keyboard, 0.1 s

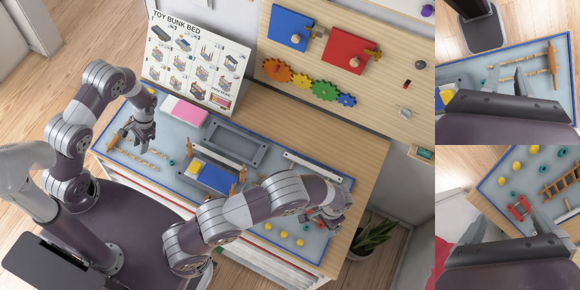R 316 1320 365, 0 100 0, -53 0 85, 94. L -285 1367 647, -21 94 -27, -61 9 78, 33. Base. Camera 2188, -1 90 43, 100 1 0

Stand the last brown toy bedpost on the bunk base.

L> a21 f6 w15 q5 j1
